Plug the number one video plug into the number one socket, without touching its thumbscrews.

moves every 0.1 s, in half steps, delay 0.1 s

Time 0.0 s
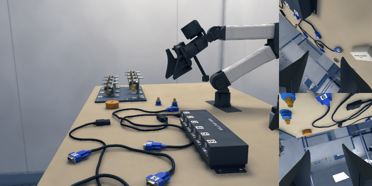C511 R526544512422556473525490404075 L552546349430563533511555418075

hold
R491490487501500502500
R477474466502498507500
R465468435514484508500
R452464407533466510500
R450470395550450506500
R456482395562438502500
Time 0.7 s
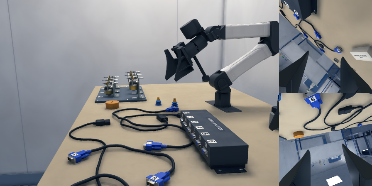C511 R526544503427560466538493408075 L552546349430563533511556418075

R459492398568428501500
R460498396572418504500
R463502387567408507500
R469508378563400506500
R471508373558394507500
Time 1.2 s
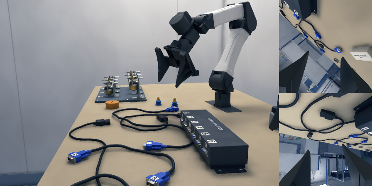C511 R520543479447574459576519437075 L552546349430563533511556418075

R472512369556390508500
R473516371554386508500
R479522375552382507500
R483526382551378505500
R486530385549376504475
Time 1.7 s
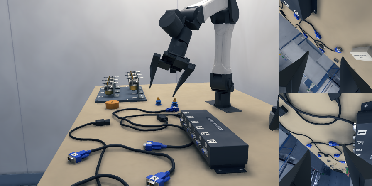C511 R513545454469586459594534499075 L552546349430563533511556418075

R490534393548374502500
R494540400546372501500
R498546408544370498500
R500550416544368498500
R498558422542378498500
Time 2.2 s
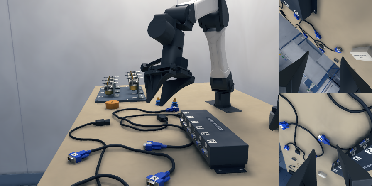C511 R507549432488594468570531565050 L552546349430563533511556418075

R496566428540394499500
R497574439532422499500
R496572449520454502500
R499558466512476501500
R498540485
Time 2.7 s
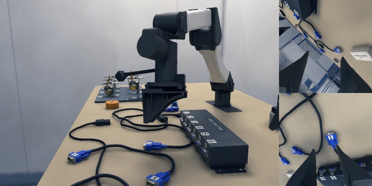C511 R503558416499598481525519595050 L552546349430563533511556418075

hold
R499516498
R500516500
R499532510511496499500
R501558525518492497500
R503578532522490496500
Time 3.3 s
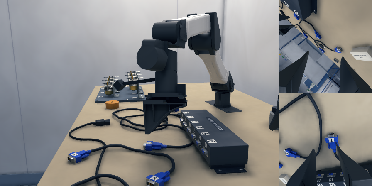C511 R503561414500598482522517596050 L552546349430563533511556418075

R510596530524488495500
R512602524523490494500
R507592512516496496500
R501572504
hold
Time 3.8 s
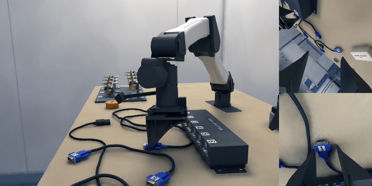C511 R505572418504600492519508598050 L552546349430563533511556418075

hold
R492540493501500504500
R487538488500500506460
R486538485498500506460
R487538488499500504460
R490536491501500502490
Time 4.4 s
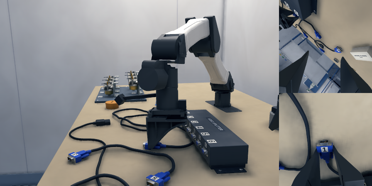C511 R504572417502600491519509598034 L552546349430563533511556418075

R494526498501500502490
R495476503499498504490
R493426508498502506500
R501430519504526501500
R504444522509554498500
R485456500494580505500
R473476484483598508500
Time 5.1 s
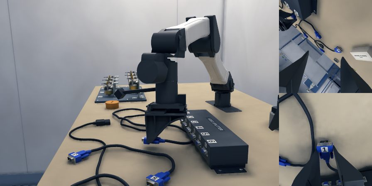C511 R503566417501599490524509597034 L552546349430563533511556418075

R492486521489608503500
R517480563499612496500
R519472570495614494500
R517468563493614496500
R501452538482616503500
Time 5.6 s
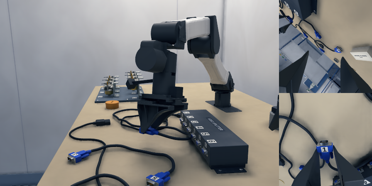C511 R502564421495599489570511570034 L552546349430563533511555418075

R493454525479616506500
R494466527480616503500
R494466527481618501500
R502466536488618499500
R509470547493618496500
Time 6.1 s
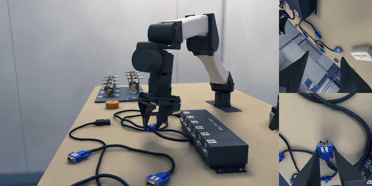C511 R503563428490599490598511517034 L552546349430563533511556418075

R513484548502618492500
R509500540505618491500
R476506503488618499500
R441508466473620513500
R457498483481618509500
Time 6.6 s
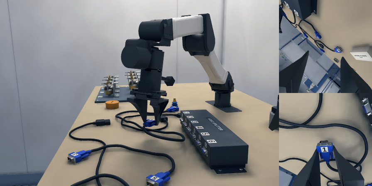C511 R504561434490599495590507456034 L552546349430563533511556418075

R490478520494618500500
R527470556505616491500
R555472581513614485500
R570482594515608484500
R560482578507598496500
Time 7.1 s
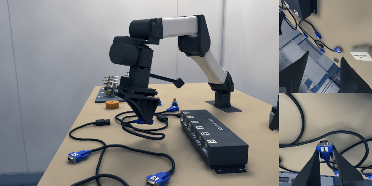C511 R503562437489599499547504412034 L552546349430563533511555418075

R555486554502576507500
R551494532
R543498511494530515500
R532498499
R518494489492510512500
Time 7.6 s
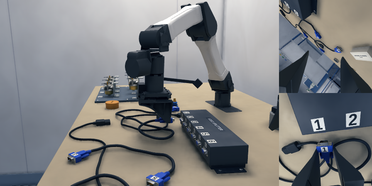C511 R517563451497599510509510401034 L552546349430563533511556418075

R506490485
hold
hold
R495488496503496505500
R492492498508488502500
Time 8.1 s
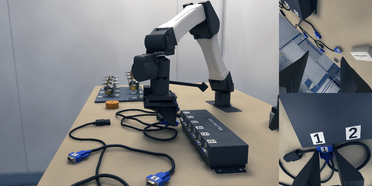C511 R521566451497599510506510401034 L552546349430563533511555418075

R487488494510486503500
R488488492510484503500
hold
hold
R507508512
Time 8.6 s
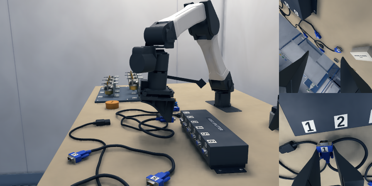C511 R519564449494599510511511401034 L552546349430563533511556418075

hold
hold
R507508512512496495500
R513512519515496492500
R518514522518496489500
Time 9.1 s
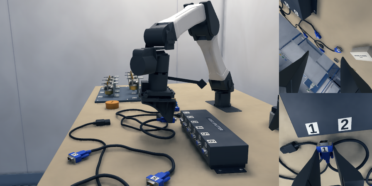C511 R519564450495599513512513402034 L552546349430563533511556418075

R518514522516496488500
R515510519
R511506514511496493500
hold
hold
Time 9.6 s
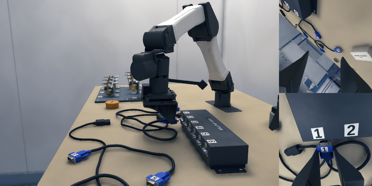C511 R521565452499598517513517402034 L552546349430563533511556418075

hold
R508506507509496497500
R513506506510496495500
R517506507511496493500
R521506508511496491500
R528500512510498486500
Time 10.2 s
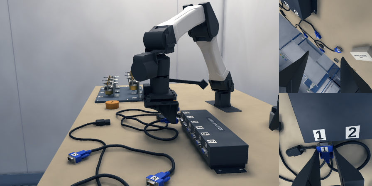C511 R522565453500598519514519403034 L552546349430563533511556418075

R535496517512500481500
R536494519
R536494519
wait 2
R567486520512498474500
R600478521512498466500
R631470522512498458500
R662462523513498450500
